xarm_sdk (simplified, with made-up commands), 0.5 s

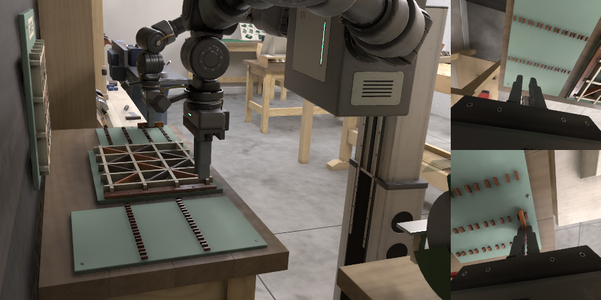R 483 -538 18, 0 0 -100, 12 -99 0, 6. L 435 272 136, 0 0 -100, 12 -99 0, 15. Camera 574 1086 437, -21 -93 -30, -98 21 4
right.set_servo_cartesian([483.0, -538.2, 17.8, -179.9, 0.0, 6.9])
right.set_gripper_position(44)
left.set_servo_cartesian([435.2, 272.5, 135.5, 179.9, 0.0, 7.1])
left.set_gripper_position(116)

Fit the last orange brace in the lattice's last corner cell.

right.set_servo_cartesian([478.4, -493.1, 60.2, -180.5, 1.0, 13.3])
right.set_gripper_position(0)
left.set_servo_cartesian([435.3, 272.5, 135.5, 179.9, 0.0, 7.1])
